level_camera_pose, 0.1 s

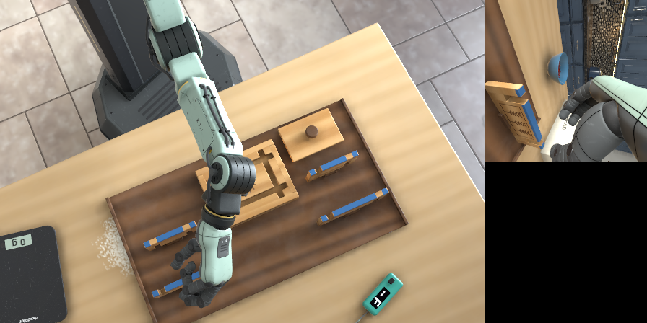R -120 1179 73, -70 64 -31, 40 0 -92, 43, tips 20 25 148, 31 87 150, 8 88 150, -13 48 80. Base. Camera 1315, 0 96 26, 100 0 0
R470795268430564469540500408043t500500500i500500500m500500500r500500500 B500500500

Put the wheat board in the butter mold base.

R470797269430564469540500408036t500504500i500496500m500495500
